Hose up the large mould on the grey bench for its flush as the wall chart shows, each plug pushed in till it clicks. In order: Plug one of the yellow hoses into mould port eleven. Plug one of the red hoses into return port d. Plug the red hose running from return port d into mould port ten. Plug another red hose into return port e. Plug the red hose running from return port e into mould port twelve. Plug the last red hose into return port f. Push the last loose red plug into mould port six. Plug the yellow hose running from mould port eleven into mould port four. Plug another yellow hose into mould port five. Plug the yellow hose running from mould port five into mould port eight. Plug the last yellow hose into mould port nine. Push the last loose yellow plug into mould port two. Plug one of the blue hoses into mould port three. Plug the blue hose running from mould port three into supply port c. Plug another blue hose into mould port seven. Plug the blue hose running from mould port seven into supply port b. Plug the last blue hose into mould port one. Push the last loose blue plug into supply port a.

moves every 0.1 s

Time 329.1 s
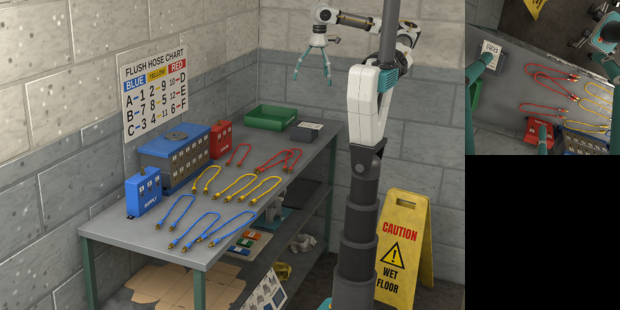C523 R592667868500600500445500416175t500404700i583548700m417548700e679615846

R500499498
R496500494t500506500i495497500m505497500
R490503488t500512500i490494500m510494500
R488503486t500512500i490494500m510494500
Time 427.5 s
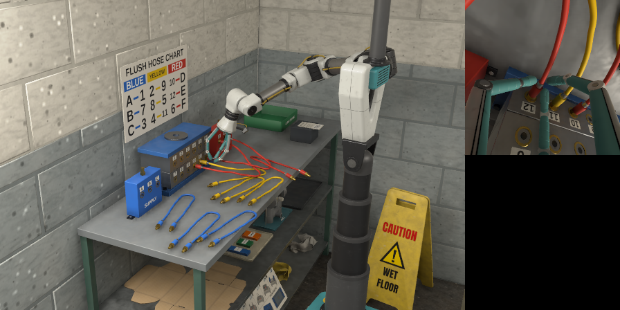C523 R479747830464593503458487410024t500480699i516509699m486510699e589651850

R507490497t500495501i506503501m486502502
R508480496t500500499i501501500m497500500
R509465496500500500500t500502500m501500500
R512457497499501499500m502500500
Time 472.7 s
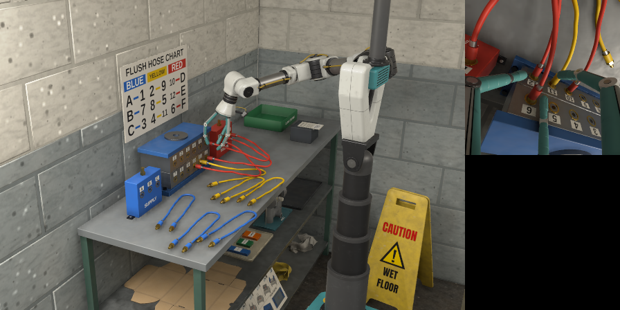C523 R480730830469595501456486411056t500462699i532518700m476516699e591651851

R507479494500499500500i501500500m485504501
R506475487501492500500t500503500m488503501
R506475478502483500500t500502500m490502501
R506482466503473499500i499500500m499500500e498486502
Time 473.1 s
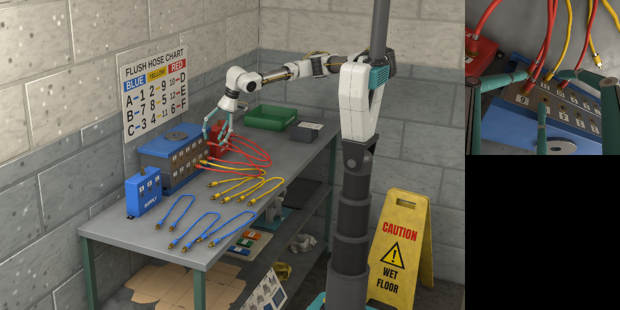C523 R481723826468595499466487407063t500464700i531518700m463520700e592648852

R506489457503466499500m505499500
R505495451504461500500m506498500
R505498450503459501500m505499500
R506500448503458502500
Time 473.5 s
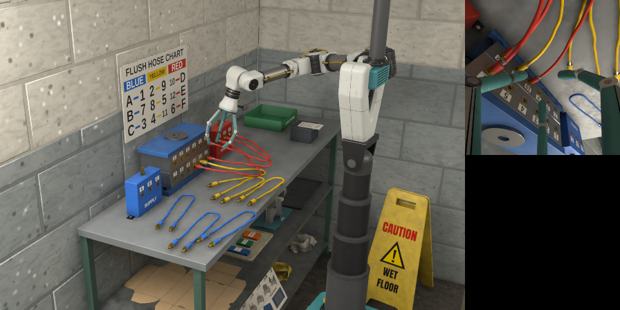C523 R483722812470595491501491400059t500465700i531518700m468518700e590645851

R505503449503458504500
R505511450503459505500
R505522454502461505500
R503537465501468505500e493517491
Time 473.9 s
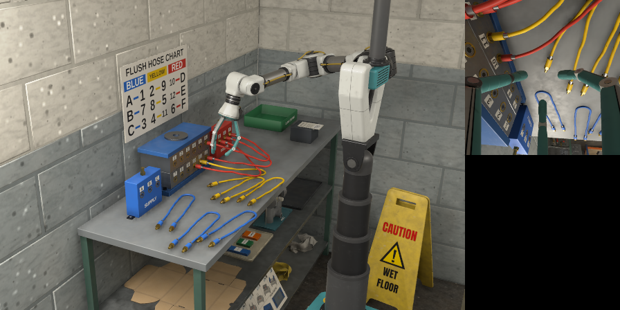C523 R484726794473594480550496413058t500465700i531518700m469518700e586647849

R502549478501476504500e496522491
R501550489501484503500e499523492
R502543495501490502500e500521493
R501527498e501514496
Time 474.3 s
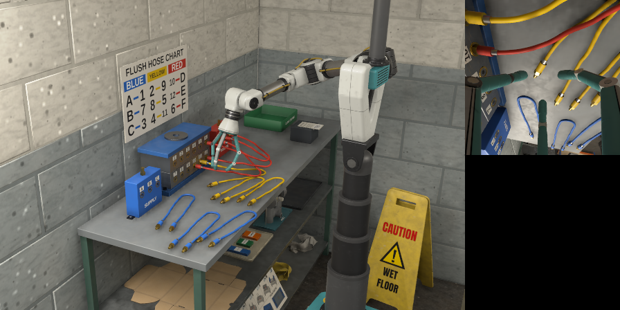C523 R485741790474594476565498424058t500465700i531518700m469518700e585654846

R501514499500498501500e501508498
Re501503500
hold
hold
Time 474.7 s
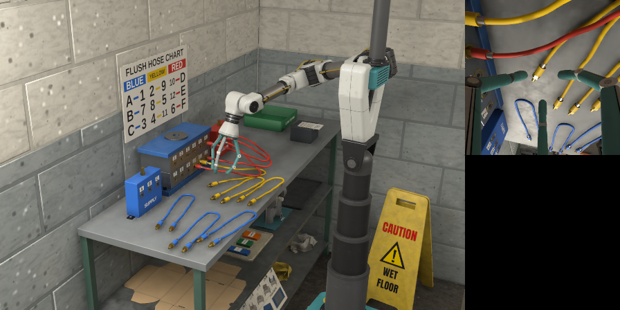C523 R485744790474593475566498425058t500465700i531518700m469518700e585655846

hold
R500504499t500503500i497498500m503498500
R500510499500500501500t500505500i495497500m505497500
R499518499t500505500
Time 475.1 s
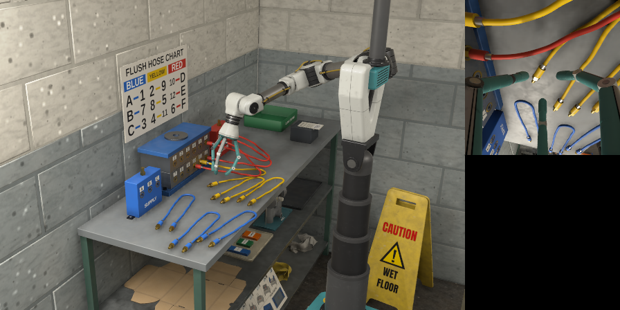C523 R485746790474593475566498425051t500468700i528516700m473516700e585656845

R499523500t500506500i495497500m505497500
R499525500t500506500i495497500m505497500
R499525500t500505500i495497500m505497500
R499521501t500505500i495497500m505497500
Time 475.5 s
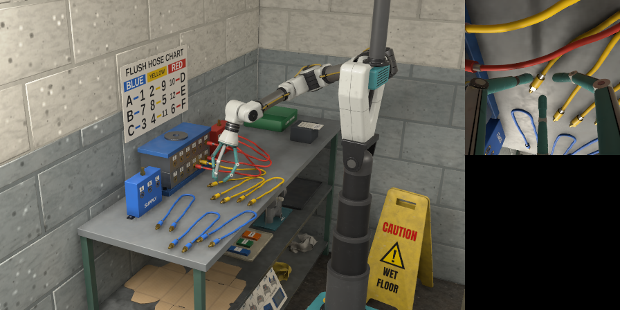C523 R484754791474593475566498425037t500475700i522513700m478513700e585660844

R500516500t500505500i495497500m505497500
R500511500t500505500i495497500m505497500
R500507499t500505500i495497500m505497500
R500505499t500505500i495497500m505497500
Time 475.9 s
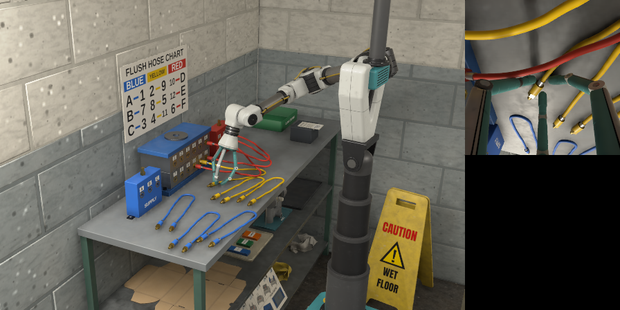C523 R484757791473593475566499425024t500481700i515509699m484510700e585663842

R500505499t500505500i496497500m505497500
R499505499t500505500i497497501m505497500
Rt500501500i498498501m501499500
R500504499t500502499i501499500m503497498
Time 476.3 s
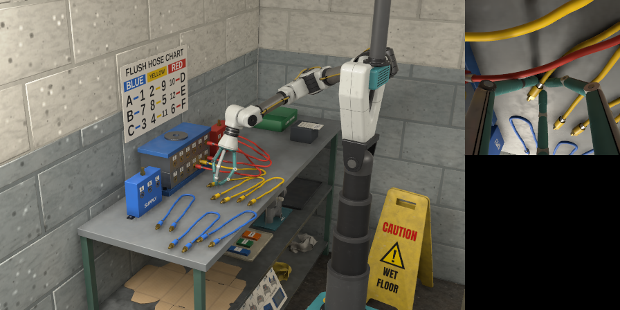C523 R484758791473593475566499425015t500485700i508506699m487509701e584663842

Rt500517494i485489493m521487491
Rt500531486i469480482m538477479
Rt500540481i458474473m547471470
Rm538473474
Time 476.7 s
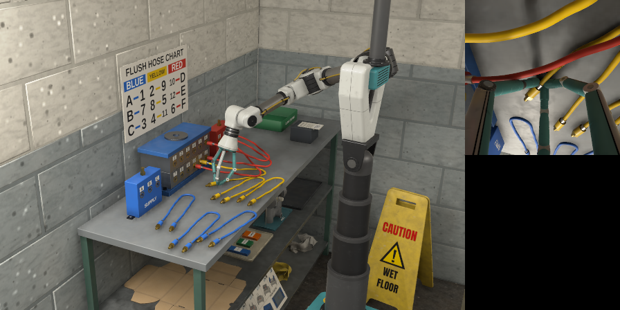C523 R483759792473593475566499425003t500488698i505505697m499505696e584663842

Rt500537482m536475475
hold
hold
R501490498500502500500
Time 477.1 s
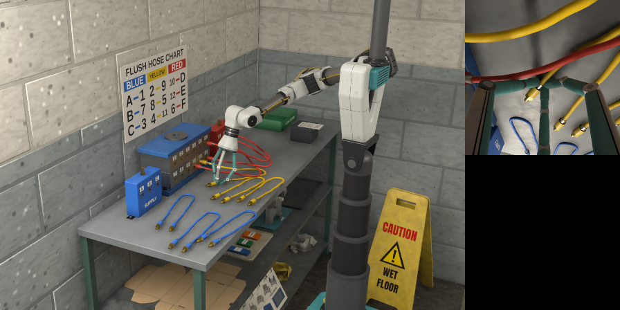C523 R484759792473593475566499425003t500488698i505505697m499505696e584663842

R501477498499505499500
R500459499499510499500t500534484i463477477m533477478
R499447500499516498500t500527489i472482485m524482486e503476512
R498446503499524497500
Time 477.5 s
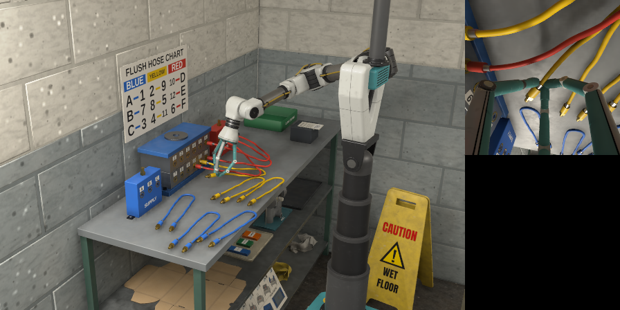C523 R483747792471593478556497417004t500488698i506505697m499505696e586659845

R496451505499532496500
R494461507498537496500t500527489
R492467509498539498500t500529488i469481482m526480484
R492474509497540499500t500532486i465478479m530478481
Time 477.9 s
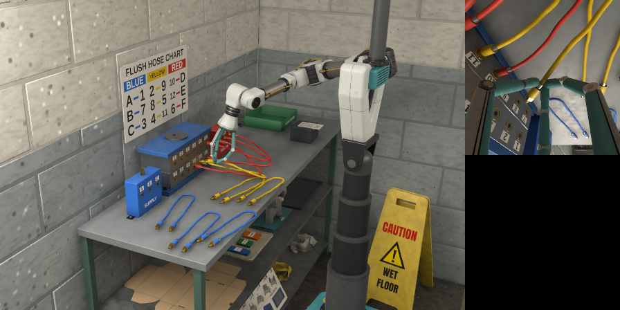C523 R481734795468594488519494402004t500488698i506505697m499505696e585655846

R492478509497540500500t500536483i461476475m534476477
R492481509496540501500t500537482i459475473m536474475
R492483509496539502500
R492490508496535503500
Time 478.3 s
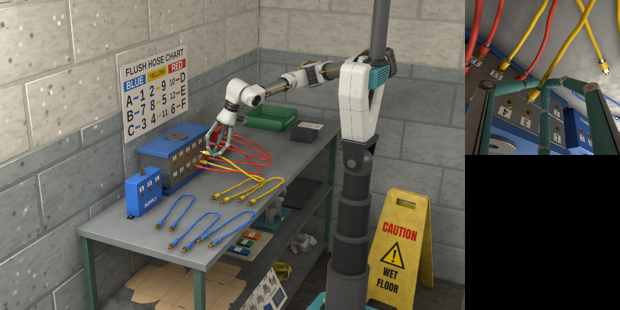C523 R478729800464593499476489404004t500488698i506505697m499505696e585656845

R493497507497529503500
R491503507498520502500
R488506507
R490504505
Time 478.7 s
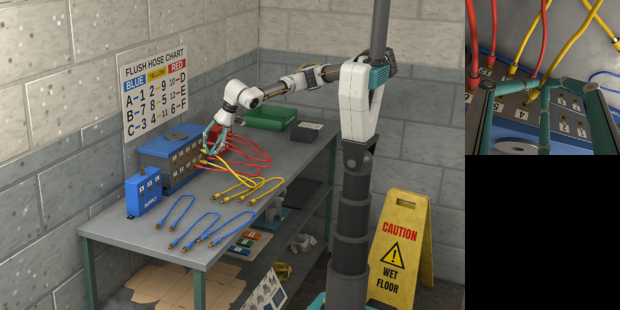C523 R475729803462593505456486411004t500488698i506505697m499505696e583659843

R494502501
hold
hold
hold
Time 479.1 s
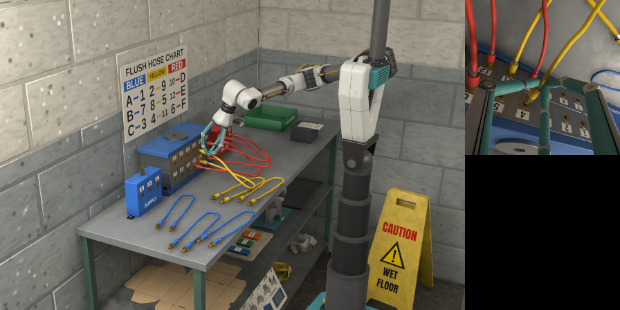C523 R474730803462592505456486411004t500488698i506505697m499505696e582660842

R498500500
R495501501
R494502501
R493502502
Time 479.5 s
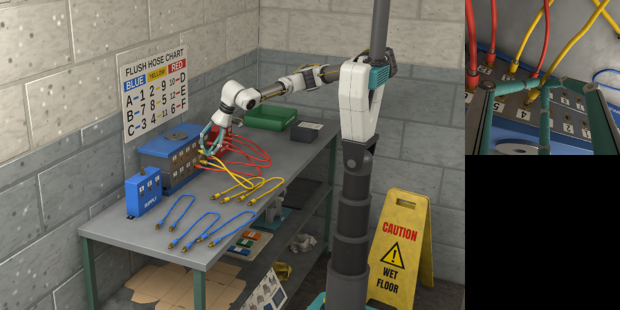C523 R472731804462592505456487411004t500488698i506505697m499505696e582660842

R493502501e496497498
R493501500
R494501500
R495501500
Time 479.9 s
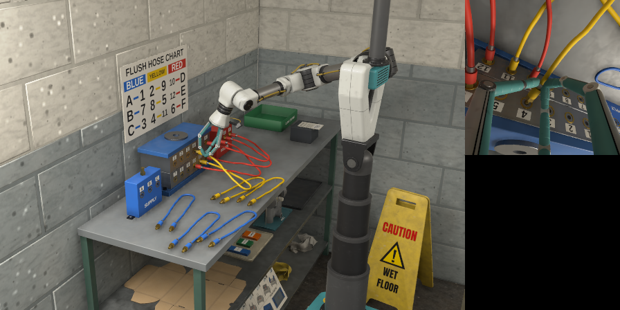C523 R470732804462592505456486411004t500488698i506505697m499505696e580659841

R496501500t500530487i466479480m528479482
R495500501t500526489i471482484m523482486
R495498502499499498500t500528488i469481482m525480484
R495495504498497495500t500532486i464478479m529478481
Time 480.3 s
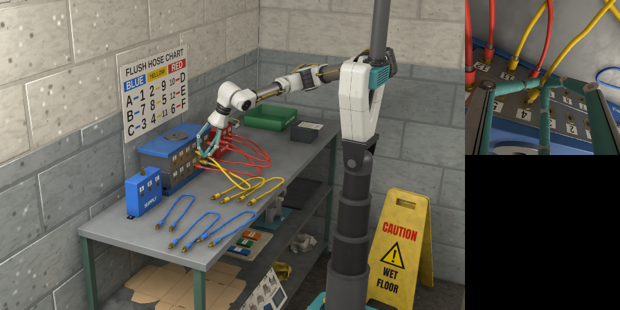C523 R469732805463593504456486411004t500488698i506505698m500505696e579659840

R494492506497496494500t500535483i460476474m533476477
R493491507496496493500t500537482i458475472m535474475
R494492505497497495500
Ri458475473
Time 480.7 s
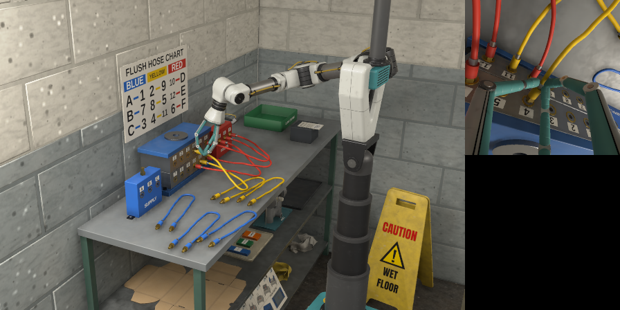C523 R469731806470595499459486410004t500489698i507505698m500506695e576656839

hold
hold
hold
hold
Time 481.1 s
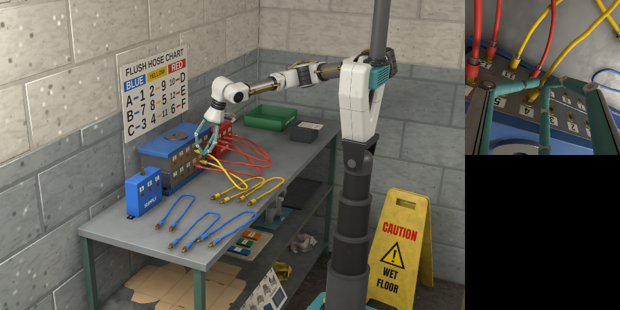C523 R469730806471596498459486410004t500489698i507505698m500506695e576655839

R497497502
R496496503
R494496503
R492496504
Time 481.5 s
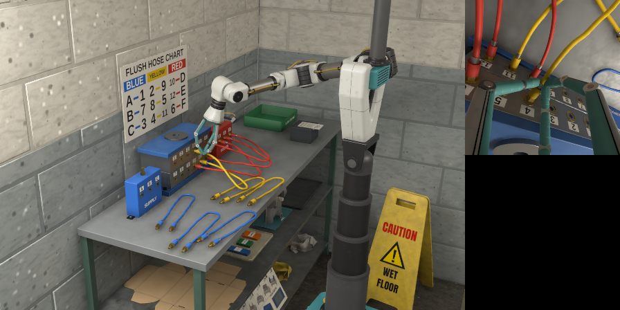C523 R468730806471596498459486410004t500489698i507505698m501506695e576655839

R490496504m534474476
R489495505
R487495506
R486495506
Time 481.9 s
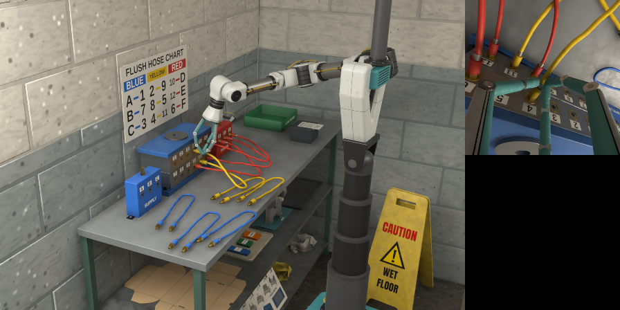C523 R467730807471596498459486410005t500489698i508505698m502506695e574655838

R488496504
hold
hold
hold
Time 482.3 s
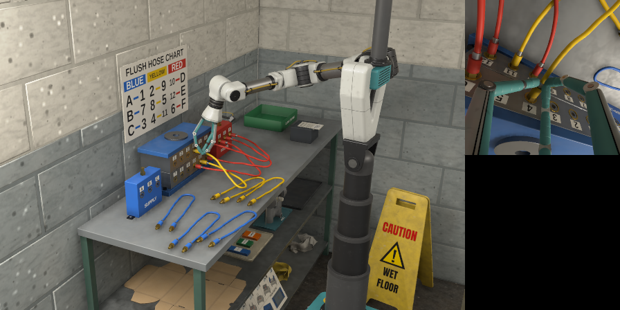C523 R467730807472596498459486410005t500489698i508505698m502505695e574655837

hold
R495497502t500532485i462478476m528478480
R500498499t500511495i484491491m505491494
R502499498t500486501i512507500m478507503
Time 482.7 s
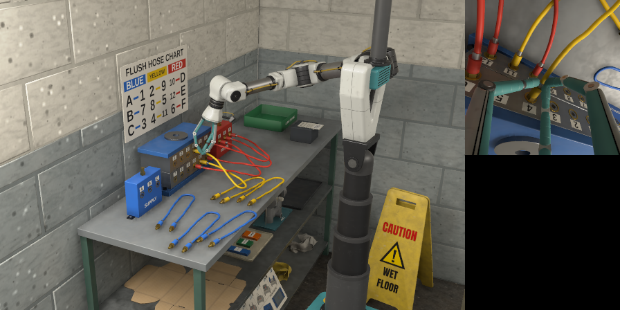C523 R467730807471596498459486410006t500488697i508505698m501506695e574655837

R504499497t500476502i522513502m468513505
R505497497t500474502i526515502m468512505
R507495496t500485501i516509502m480508502
R507483496500499500500t500498500i504502500m484506501
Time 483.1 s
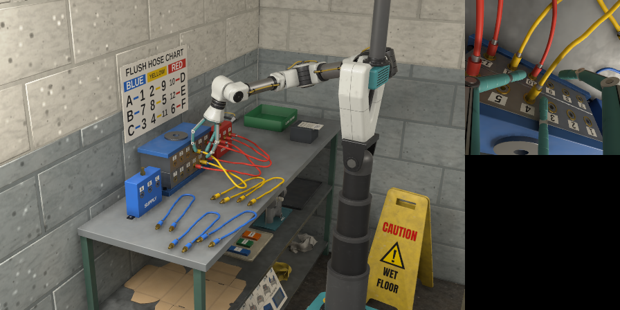C523 R468729806470595499459486410058t500462699i532519699m475517699e576655839

R508474494500497500500m486504501
R512474483501487499500m488503501
R516481469502475499500e501486506
R519489457503465500500m504499500
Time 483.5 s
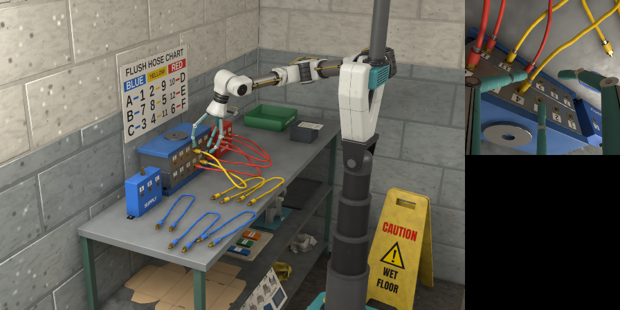C523 R472722800471596495475487404064t500464699i531518699m462520700e577652841

R521494451503460500500m507498500
R523498449503458501500
R523498449503457502500
R523500448502456504500
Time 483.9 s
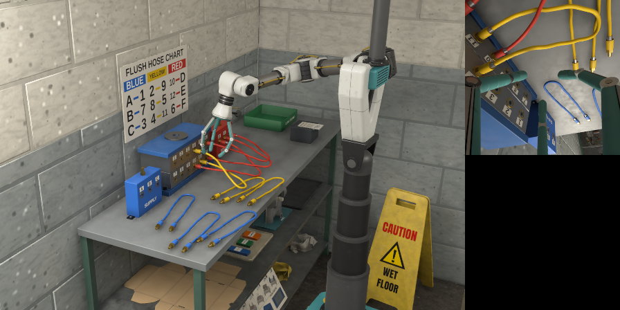C523 R479722784474595486521491403059t500464699i531518699m469518700e577650841

R523502448502456505500
R522510449501456506500
R520519453501458506500
R515536464500465506500e499516493
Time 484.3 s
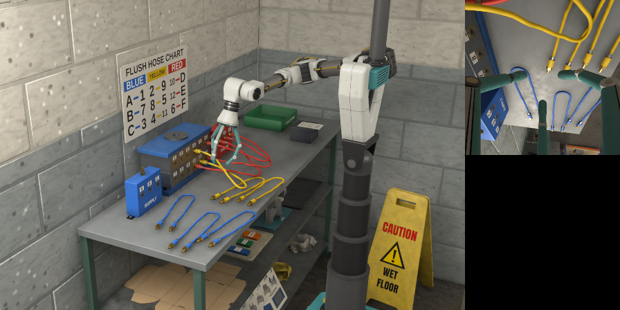C523 R485725768477594476564495423059t500464699i531518699m469518700e576652840

R510549476500473505500
R506552487500482504500
R503546494500488503500
R502530497
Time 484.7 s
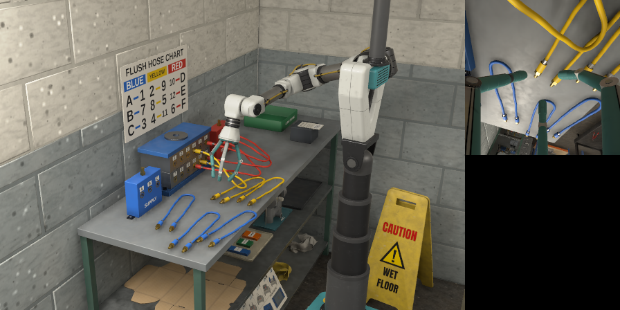C523 R487740763479593471578498437059t500464699i531518699m469518700e576659837

hold
hold
hold
R500500499
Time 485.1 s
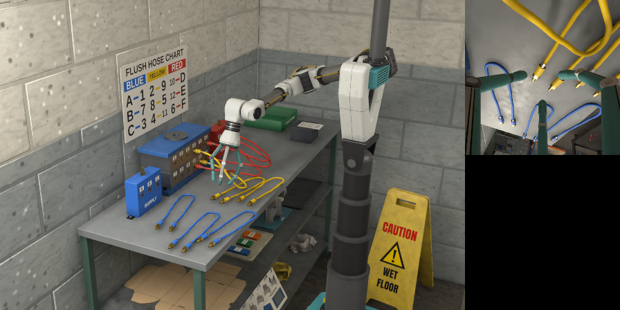C523 R488744763479593471579499439059t500464699i531518699m469518700e577661837

hold
hold
hold
R500504498t500505500i496498500m505497500
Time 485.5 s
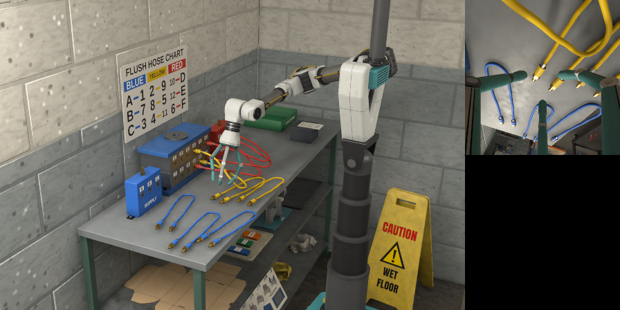C523 R488744763479593471579499439059t500464699i531518699m469518700e577661837

R500510499
R499518499500499500500t500505500i496498500m505497500
R499523500t500505500i496497500m505497500
R499526500t500505500i496497500m505497500
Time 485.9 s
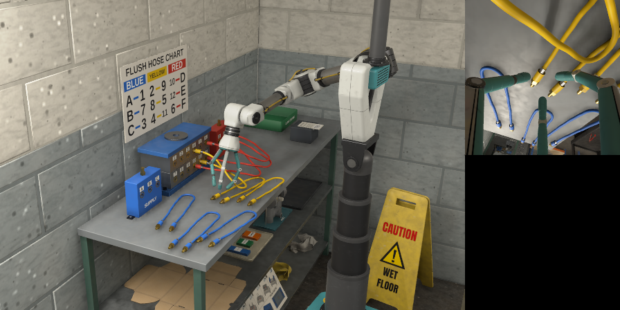C523 R487749763479593470580498440047t500470699i527516699m475515700e577663836

R499525501t500505500i496497500m505497500
R499521500t500505500i496498500m505497500
R500516500t500505500i496498500m505497500
R499510499t500505500i496498500m505497500
